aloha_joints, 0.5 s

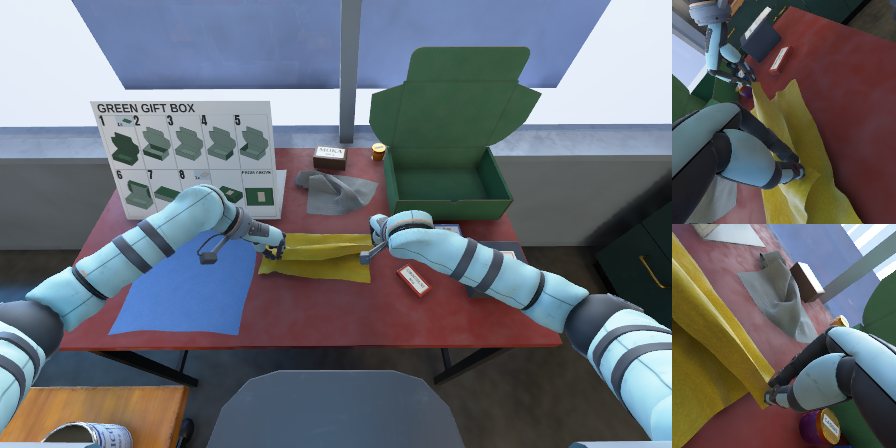R joints 34 33 -54 103 38 -81 77, 459 -93 869, 1 1 -100, 98 21 2, 0, tips 11 32 105, 14 42 105, 6 38 53. L joints 31 41 -41 94 98 -73 -29, 421 136 876, 0 -3 -100, -12 99 -3, 0, tips 13 -33 105, 14 -45 106, 5 -38 52. Torso joints 343. Base. Head 0 52. Camera 87 0 1464, 58 0 -81, 0 -100 0
[0.546, 0.723, -0.711, 1.639, 1.719, -1.278, -0.500, 0.00, 0.013, -0.033, 0.105, 0.014, -0.045, 0.106, 0.005, -0.038, 0.052, 0.596, 0.582, -0.934, 1.791, 0.670, -1.410, 1.349, 0.00, 0.011, 0.032, 0.105, 0.014, 0.042, 0.105, 0.006, 0.038, 0.053, 0.343, 0.000, 0.000, 0.000, -0.002, 0.909]

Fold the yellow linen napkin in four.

[0.635, 0.761, -0.677, 1.691, 1.685, -1.313, -0.236, 0.01, 0.014, -0.043, 0.102, 0.016, -0.033, 0.102, 0.005, -0.038, 0.052, 0.677, 0.584, -0.874, 1.816, 0.810, -1.524, 1.348, 0.00, 0.014, 0.045, 0.101, 0.016, 0.031, 0.101, 0.006, 0.038, 0.053, 0.344, 0.000, 0.000, 0.000, -0.001, 0.909]
